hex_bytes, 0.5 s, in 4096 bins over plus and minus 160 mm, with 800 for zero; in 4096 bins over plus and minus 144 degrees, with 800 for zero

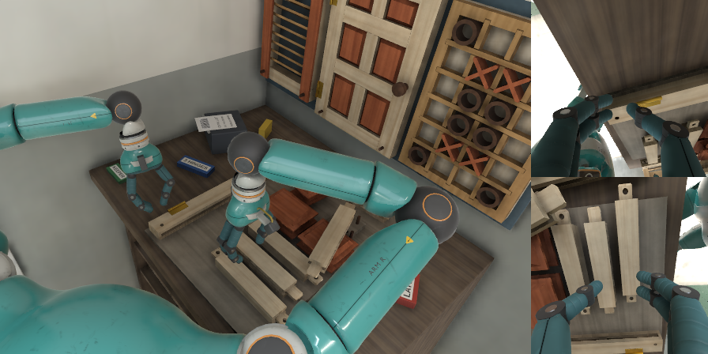R 2 637 533, 2 100 0, -76 1 -65, 46, tips 0 -32 145, 12 31 147, -12 31 147. L -222 679 688, 22 94 -25, 91 -11 41, 18, tips 0 18 146, 12 -17 147, -12 -17 147. Base. Camera 742, 4 65 76, 100 -6 0

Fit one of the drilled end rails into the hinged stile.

7AD8D199C7FF7FA7F0A1F800800800800800800800800800800800800800800800D9C800800800800800800800800800800800800
